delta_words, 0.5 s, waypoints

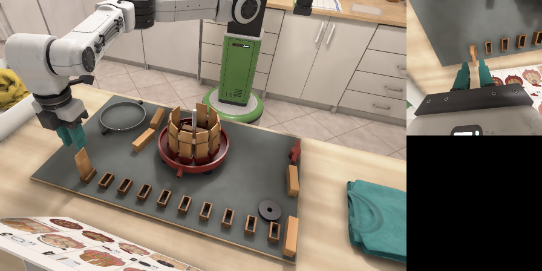R -294 456 442, 1 100 1, 95 -1 -30, 24. Base. Camera 614, 3 69 72, 100 -5 0

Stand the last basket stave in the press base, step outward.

R left 2 down 47 near 2 tipleft 1 B500500500
